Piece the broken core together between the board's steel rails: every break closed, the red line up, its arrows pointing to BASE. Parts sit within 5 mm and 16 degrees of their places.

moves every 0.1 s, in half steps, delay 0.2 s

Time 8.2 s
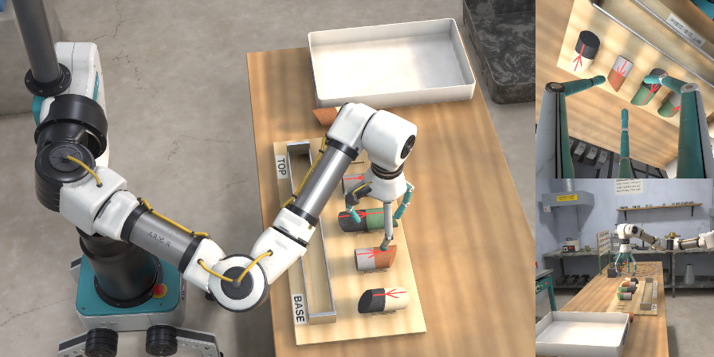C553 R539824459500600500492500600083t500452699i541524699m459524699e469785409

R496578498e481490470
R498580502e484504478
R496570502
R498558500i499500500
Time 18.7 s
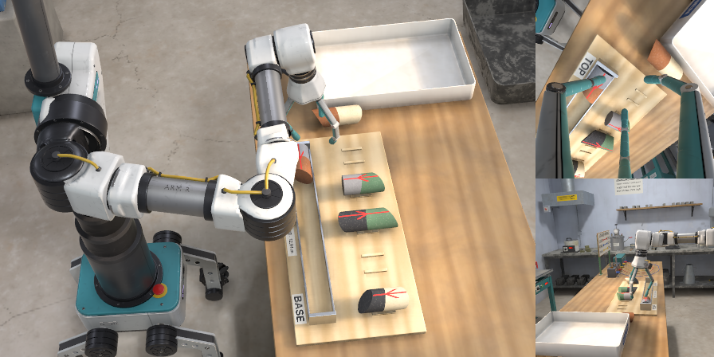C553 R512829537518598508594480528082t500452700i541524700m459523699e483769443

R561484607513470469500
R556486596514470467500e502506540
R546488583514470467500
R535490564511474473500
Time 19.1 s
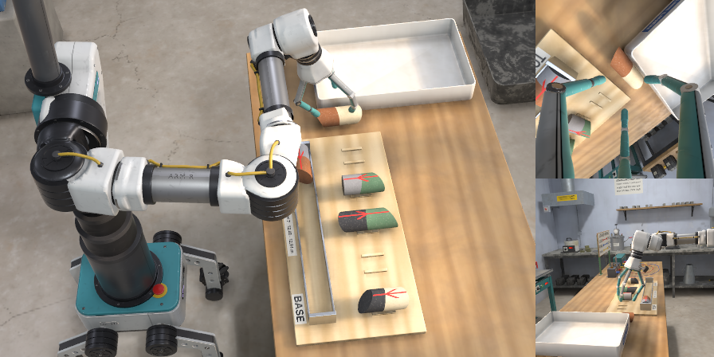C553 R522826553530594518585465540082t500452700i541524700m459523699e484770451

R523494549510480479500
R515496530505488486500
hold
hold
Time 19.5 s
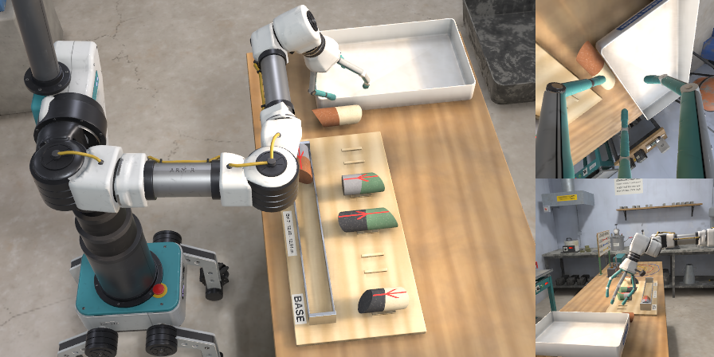C553 R530824567541586530571449549082t500452700i541524700m459523699e484771456

hold
hold
R498524504502500500500
R496548504
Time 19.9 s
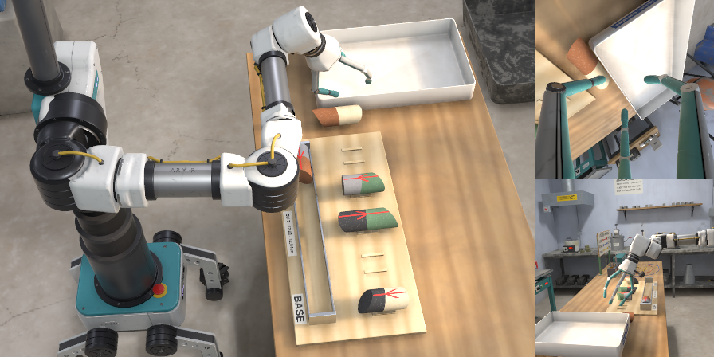C553 R531824568543585531569447550082t500452700i541524700m459523699e484771456

R496560504
R496552502
R498536500
R496526498
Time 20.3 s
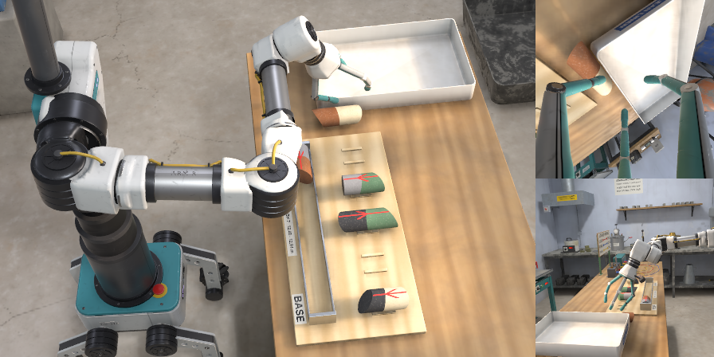C553 R530831568543585531569447550082t500452700i541524700m459523699e484775455

R498514498
R498508498
R499506494t500498500e501498492
R501504488t500497500
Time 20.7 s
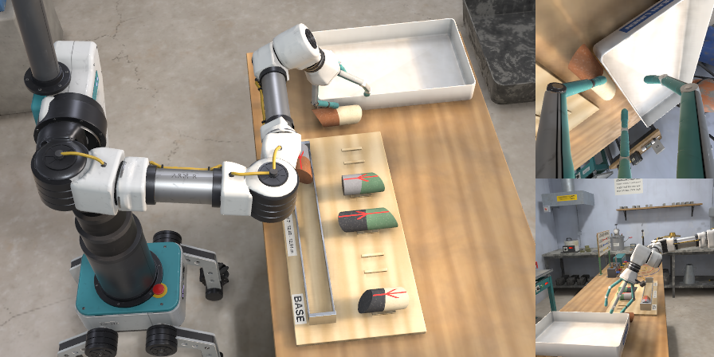C553 R530835568543585532569447550081t500455699i541524700m459523699e484779455

R502502480t500496500
R503500472t500494501
R504502466
R504504464t500493501
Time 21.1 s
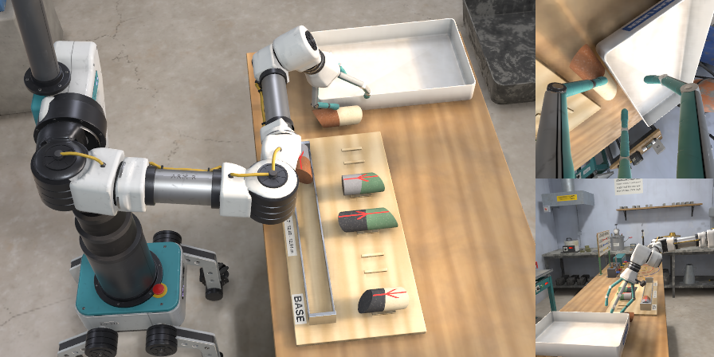C553 R530835565542585532569447549080t500456699i541524700m459523699e484778452

R502508466t500493501
R501508468t500493501
R501510472t500492501
R502510478t500491501
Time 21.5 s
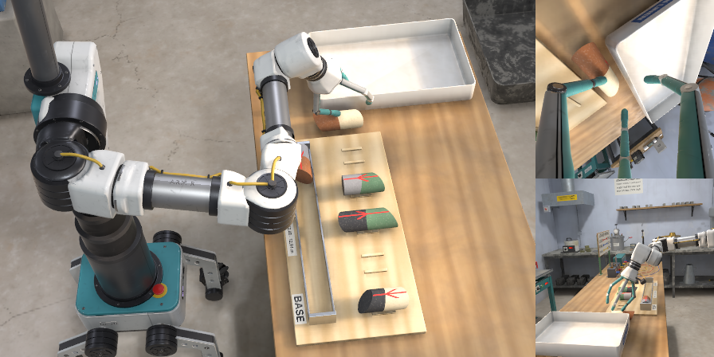C553 R531835560542585532569447550080t500456699i541524700m459523699e483778447

R499508488t500490500
R498502498
R496490504
R496476504t500492501
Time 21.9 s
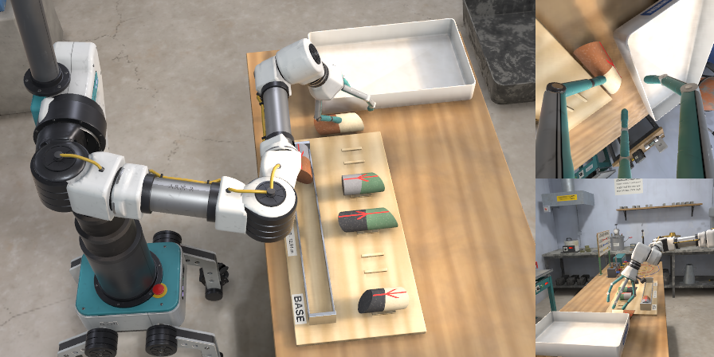C553 R532835556542585531569447550082t500453699i541524700m459523699e483778444

R496464504e502478496
R498458504t500502500
R498468502t500506500
Rt500506500
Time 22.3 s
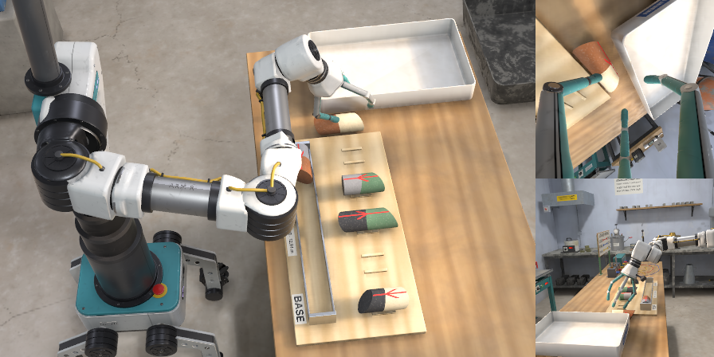C553 R531831556543585532569447550087t500446700i541524700m459523699e483776444

Rt500504500
hold
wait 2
R496500500497500506500
R494500495493500513500
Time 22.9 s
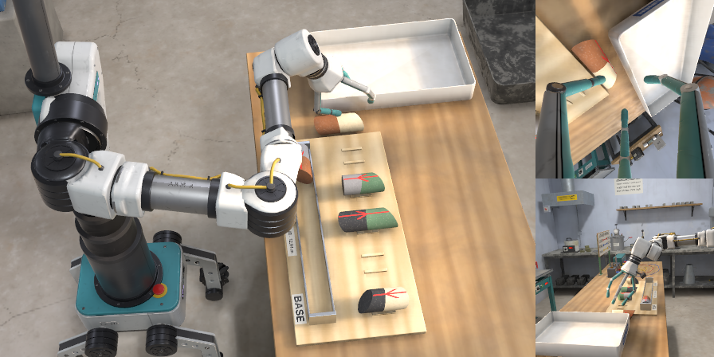C553 R531829556543585532569447550083t500452700i541524700m459523699e483774444

R493500493488500523500
R489502489485500533500
R483504486482500538500
R480504482480500540500
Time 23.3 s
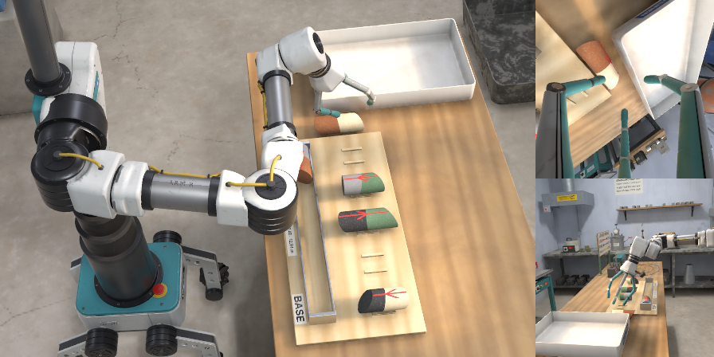C553 R530830555536589528573455552083t500452700i541524700m459523699e484772447

R480504482480498540500
R484504484480498538500
R487504489482500534500
R491502493487500527500
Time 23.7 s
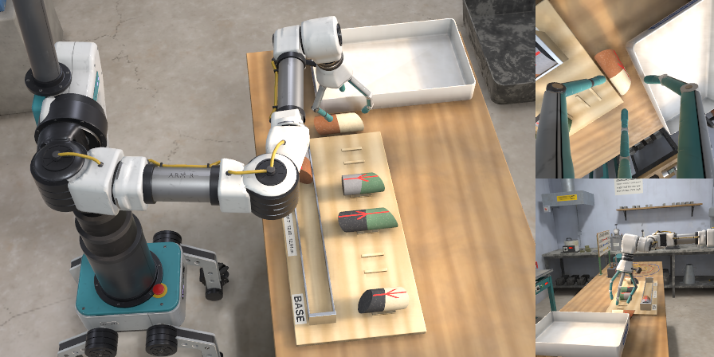C553 R526831551515597518580478556083t500452700i541524700m459523699e485769453

R492500497492500517500
hold
hold
hold
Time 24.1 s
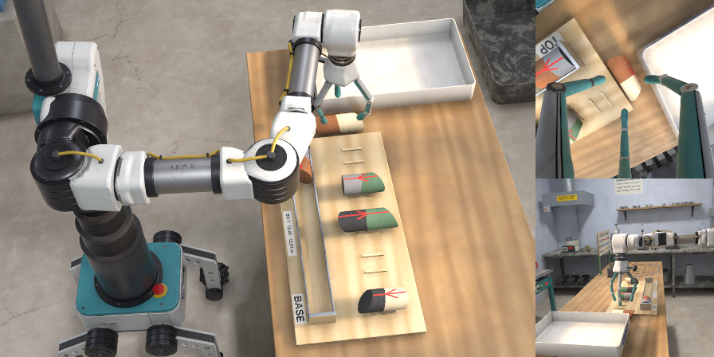C553 R524832549501599511582493557083t500452700i541524700m459523699e485768458

hold
R497514506492500499500i500499500m501500500e498496518
R497530510488498499500t500505499i493496499m507496499
R497552514488498499500t500502500i498499500m502499500
R497566512t500503500i496498500m504498500
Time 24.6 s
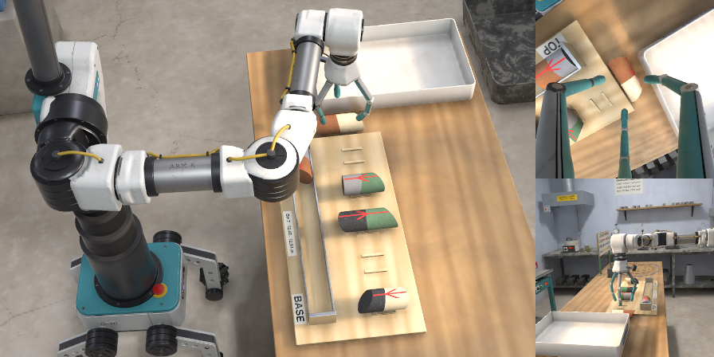C553 R524832549499599510582495557082t500452700i541524700m459524699e485767459

R497568506i500500501m499500501
R498558504t500503500i498499500m502499500
R497542506t500503500i496498500m504498500
R497526506t500508499i489494498m511494499
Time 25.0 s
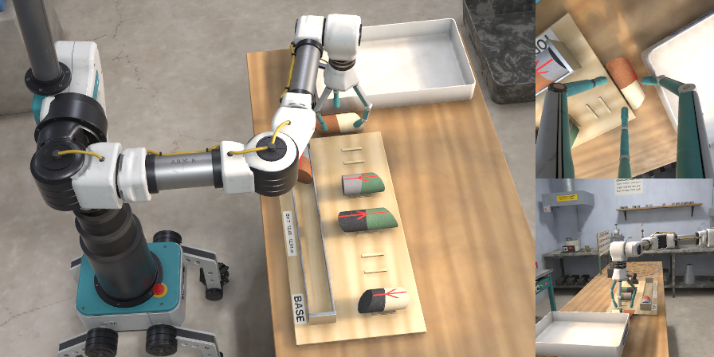C553 R524844550499600505582498558073t500456700i537521700m463521699e484772464

R497516506t500501500i502501500m500500501
hold
Ri506503501m495504500
hold
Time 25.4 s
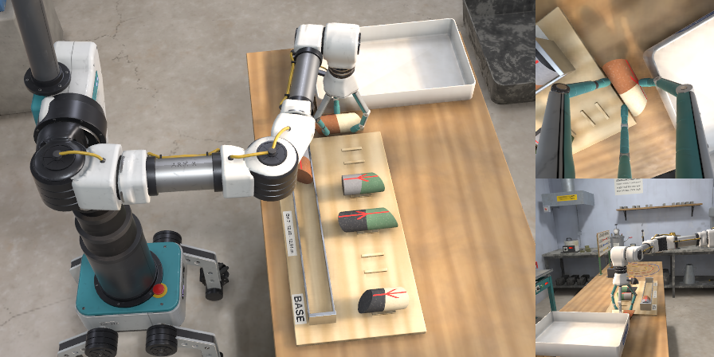C553 R524847551500600506582497558064t500461699i533519699m467518700e484775464

Ri503502501m498502500
R498498502
Rt500505500i496498500m504498500
hold
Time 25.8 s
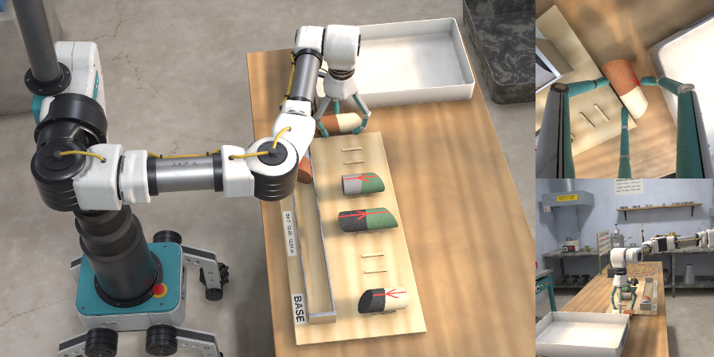C553 R524849551500600505582497558070t500459699i537521700m464521699e484775464

Rt500505500i495497499m504498500
Rt500501500i495497500m504498500
Rt500499500i499500500m504498500
Rm504498500
Rm504498500
Rm505498500
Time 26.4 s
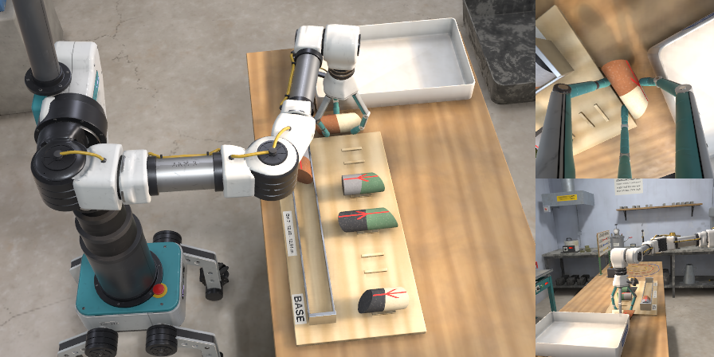C553 R524848551500600505582497558062t500462700i533519700m468518700e484774464

hold
Rm505498500
hold
Rm505498500
Rm506498500
hold
Rm506497499
Rm507497499
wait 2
Rt500501500m502500500
Rt500507498i491495498m509496497
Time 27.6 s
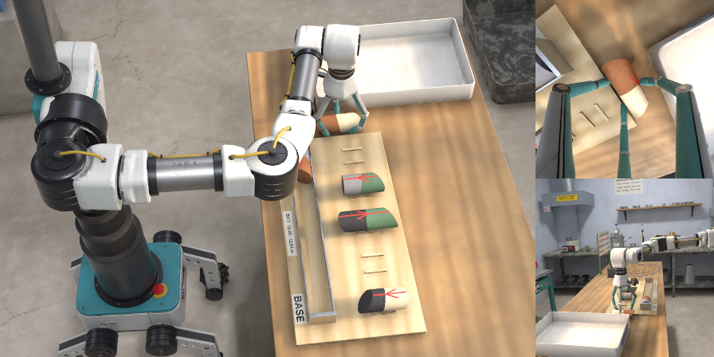C553 R524848551500600505582497558059t500462700i534520700m472514700e484774464

Rt500513497i483490496m517492495
Rt500516496i478487494m522489493
R498494502
R498490502t500512498i476486494m518495495
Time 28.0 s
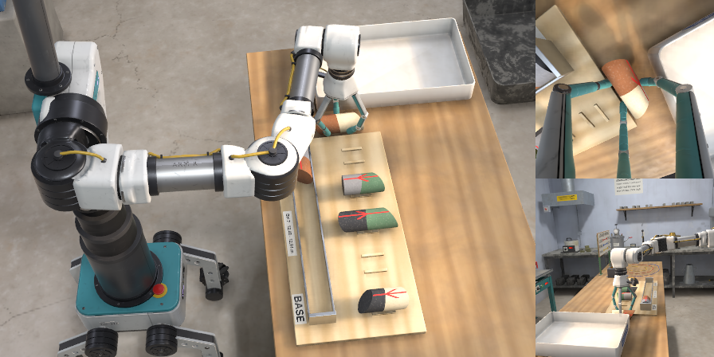C553 R524849551500600505582497558049t500469698i533519699m477508698e484775464

R498480502i477486494m516499496
R498468502i477485494m517501496
R501458492504500500500m517502497
R505456472510502501500e503484454
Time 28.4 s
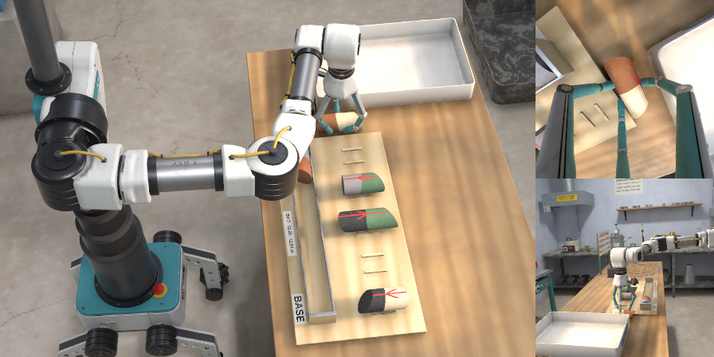C553 R524847551500600505582497558045t500473697i533520700m480504697e484774464

R512460445522502502500m517503497e500496407
R519466418534502504500e492512366
R525476398542500504500e479532341
R528488386546500505500t500507499m517503496e467544338
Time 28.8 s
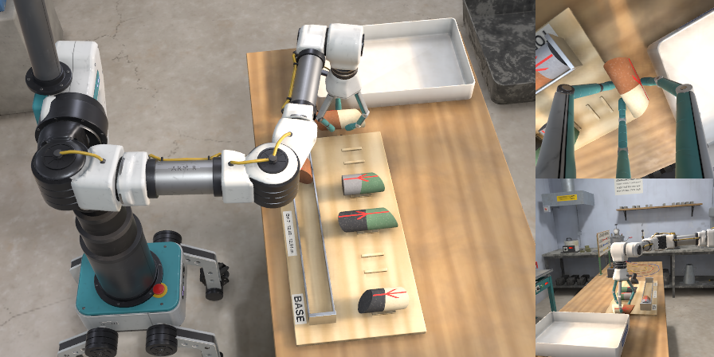C553 R526841545499599514582493557045t500474697i534520700m480506698e484772452

R525496394542500502500e461546357
R521498414536500502500m518504495e462540387
R512504443524500503500e469530428
R507516473514500501500e482524464
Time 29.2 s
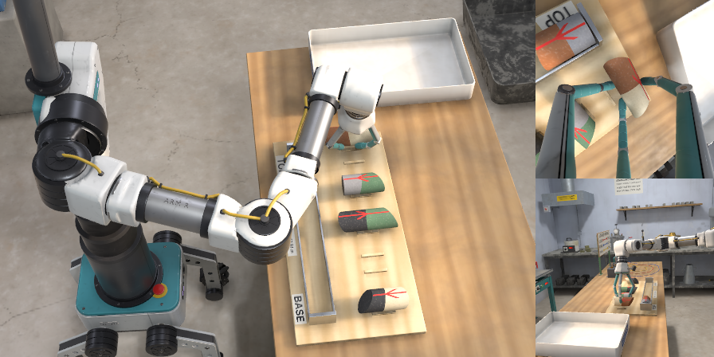C553 R530840529497593538582481553045t500474698i534520700m481506698e478779427

R501524492
R500526500t500506498m518505495
R498520502
R498512502
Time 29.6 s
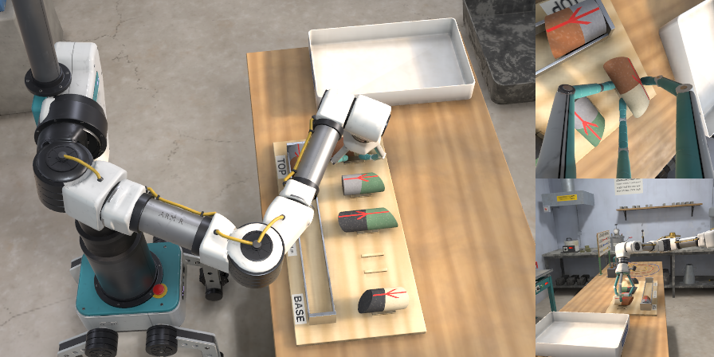C553 R531843525496590543582478552045t500474698i535519700m481506698e476782422

R498508502t500503500i487493498m508501499
Rt500500501i499500500m500499500
Rt500499500i500501500m499500500
Rt500498500i501500500m499501500
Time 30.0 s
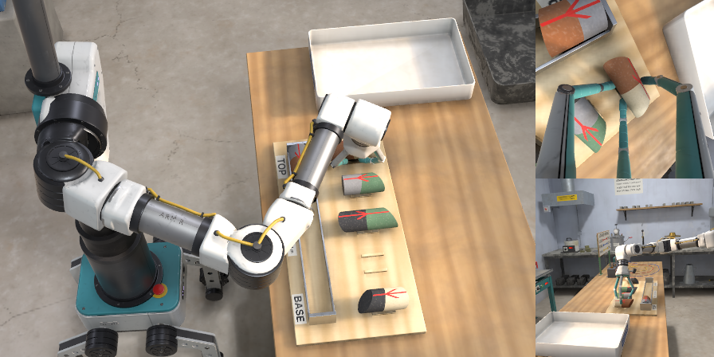C553 R531846525496590543583478552046t500473698i536520700m480506698e476784422

Rt500498500i501500500m499502500
Rt500497500i502501500m498503500
Rt500489500i507504499m488511500
Rt500486501i508505499m480517501
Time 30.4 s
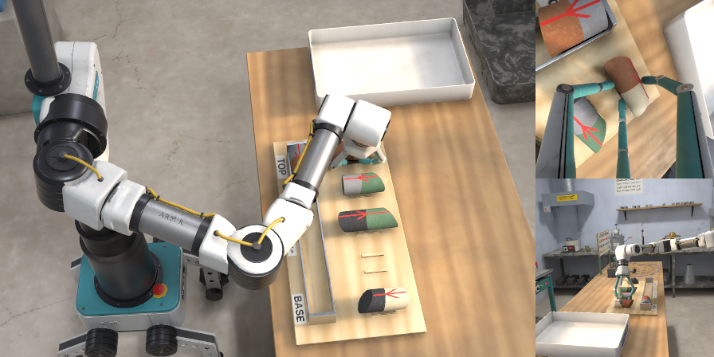C553 R531846525496590544583478552051t500470698i538521700m478507698e476784422

Ri505503499m480518500
Ri500501500m492508501
R496498504492500499500t500496500i500501500m499501500
R495496506478500498500i499500500m502498501
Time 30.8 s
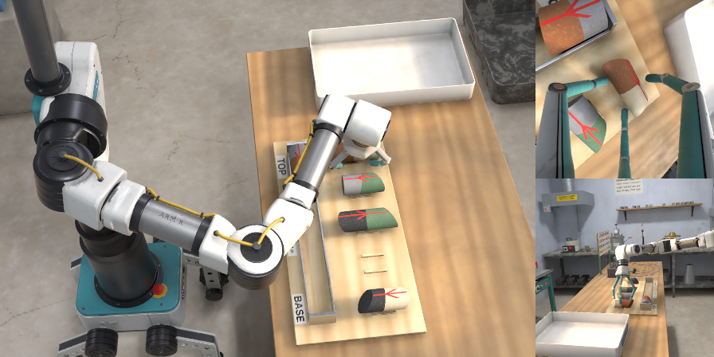C553 R531846525496590544583478552083t500457699i545525699m457526699e476784422

R497494510464500496500i498499500
R499492514456500497500i497498500
R496494518452500497500i497498500
R496492518452500497500
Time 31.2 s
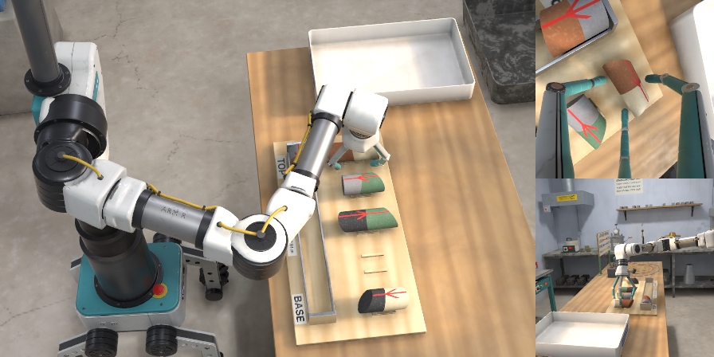C553 R531846525497596529582485555082t500454699i542525700m459524700e479780430

R496492518452500495500
R498492516452500495500
R496494518452500495500e515462608
R496496518452500495500
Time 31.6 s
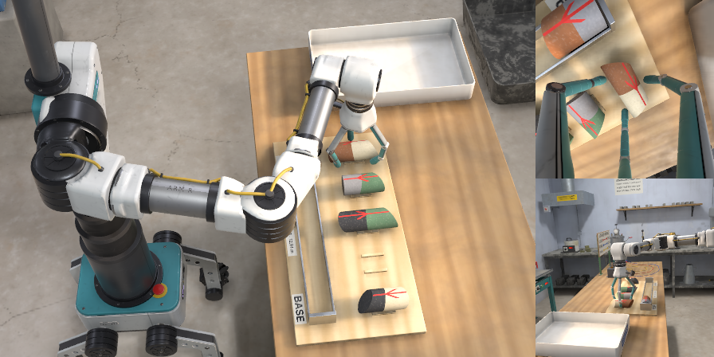C553 R531845526499600503582499557081t500454699i541524700m459524700e483773446

R496496520452500495500m501499500
R496498522452500495500
R496496520460500496500
hold
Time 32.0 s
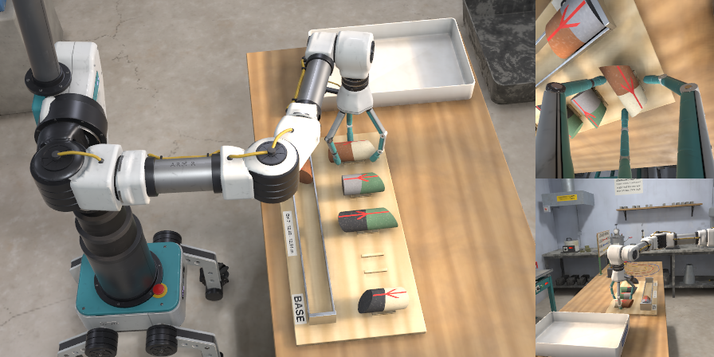C553 R531845527502597476582512556080t500454699i541524700m460523700e484768464

hold
Rt500500501
hold
hold
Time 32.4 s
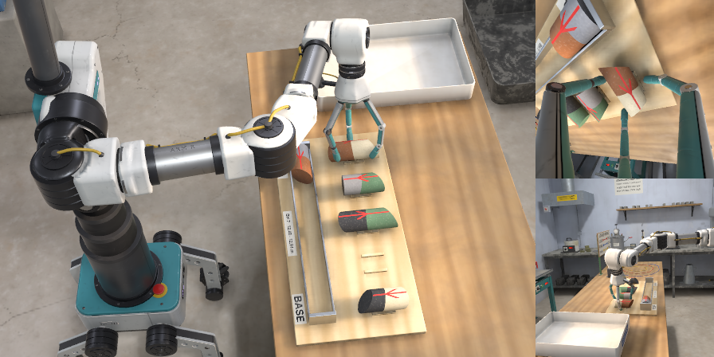C553 R531844528503594466582517554081t500453699i541524700m459523700e484768472

Rt500501500m501501500
R498498504498500500500t500505500i496498500m505498500
hold
Rt500505500i496497500
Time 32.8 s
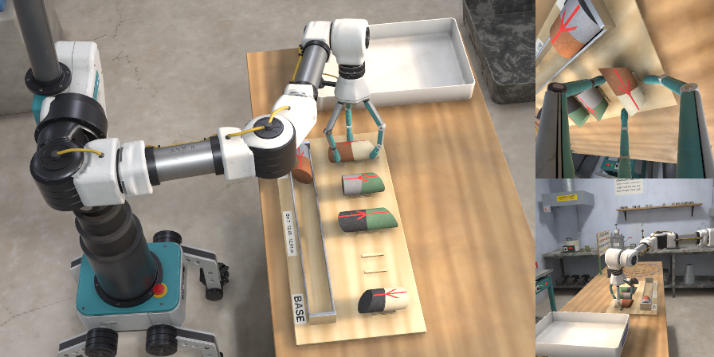C553 R531844528503594466582517554079t500454700i540523700m460523700e484768472

Rt500506500i496497500m505498500
Ri496497500
Rt500501499i495498500m505498500
Ri495498500m505498500
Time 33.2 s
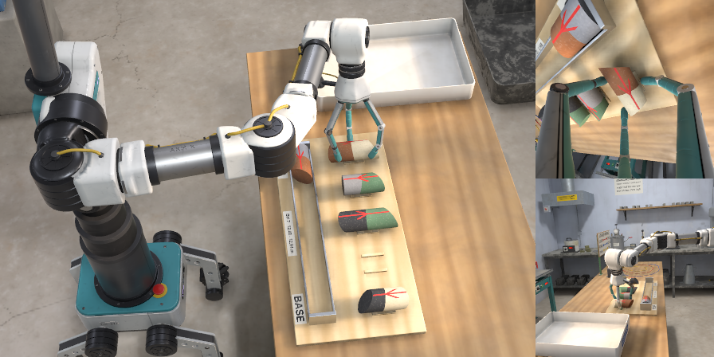C553 R531844528503594465582518554070t500458700i535519700m462521700e483768473

Ri495498500m505498500
Ri496497500m506498500
Ri500499500m506499499
Rm506499499
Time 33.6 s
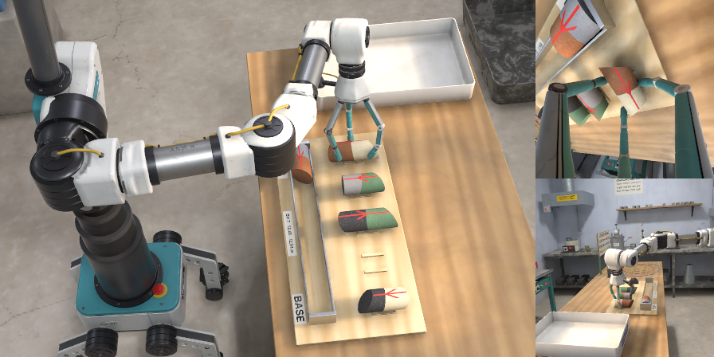C553 R531844528503594465582518554067t500457699i530518700m463519700e483768473

hold
Ri499500499m502501499
Rt500506499i491495498m509497498
Rt500513498i483491496m517492497
Rt500517497i478487494m523489495
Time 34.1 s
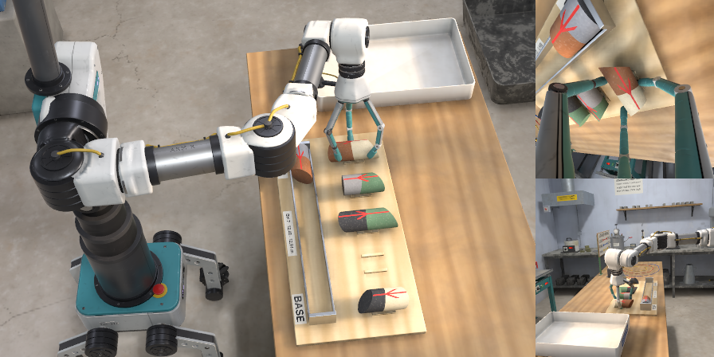C553 R531844528503594465582518554066t500457699i530518699m464519699e483768473

R498496502m521493496
R500490502t500515498i475484493m519498497
R500478502502504498500i478484494m517501498
R500464502502512498500m517502498e498476498
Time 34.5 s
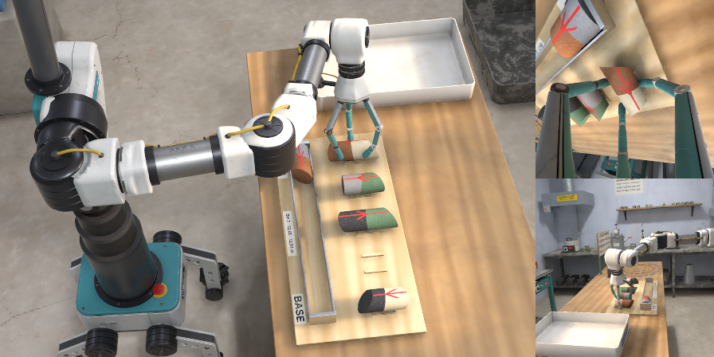C553 R531844528503594465582518554055t500464698i530518699m471511698e483768473

R496448500505522494500t500510498i477483493m516503497e500454496
R493438493507534495500e499444486
R485436488509542493500t500507498i474483492m514504497
R480444480509548493500t500508498i473486492m514495496
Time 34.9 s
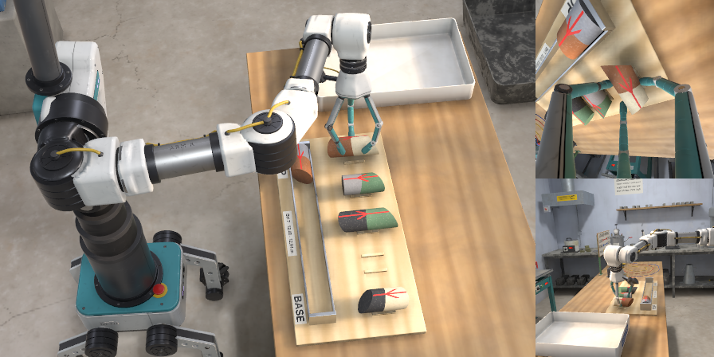C553 R531838528501594467588515546052t500469698i533518700m475512698e484762472

R473454473509550493500
R465468468509550493500
R460478464509550493500i474485493m514499497
R456486461509550493500m514501497e498492421
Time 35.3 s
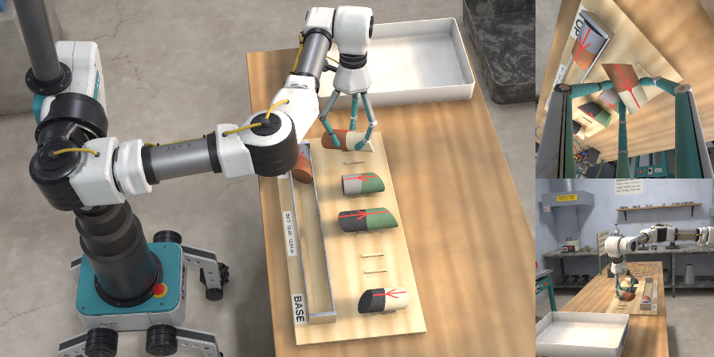C553 R527831524497596472597509521049t500470697i532519700m475508698e484757463

R454492459509550493500e496494421
R454494459509548493500i474484493m514502497e492494419
R454496459509548493500m515502497
R454496461509548493500
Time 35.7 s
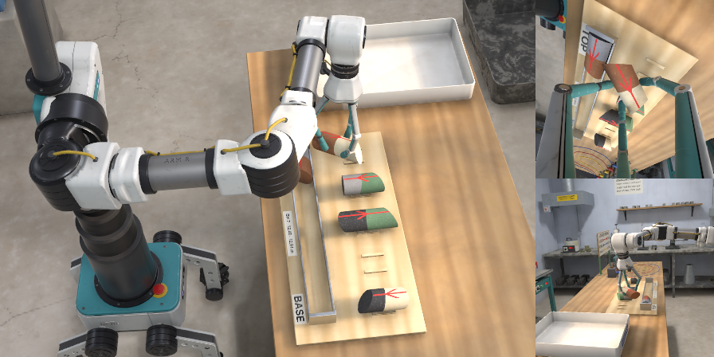C553 R520830517495598479600504493049t500470697i532518700m475508698e484756450

R454496461509550493500m515502497
R454496461509550493500
R454496459509550493500
R454496459509550493500
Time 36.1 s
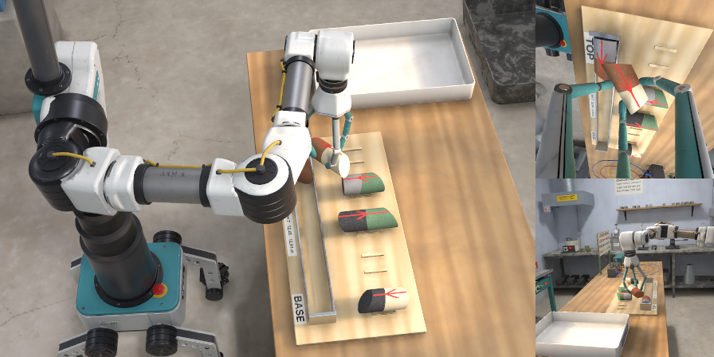C553 R513830511494599486594501466049t500470697i533518700m476508698e482756436

R454496459509548493500
R452494461511548493500m515503497
R454494463509548493500e470498426
R459494466509550493500e469500430
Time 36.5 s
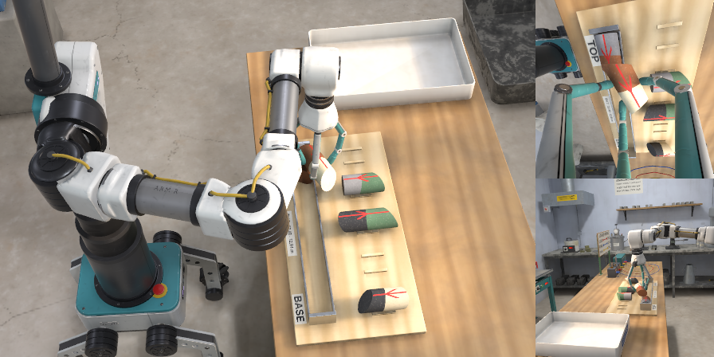C553 R505830504495600492581499441049t500470697i533518700m476509698e478756423

R467496472509546493500e472500443
R474496479507538495500e475504449
R481496486504526496500e482504464
R488494495502516498500e490500481
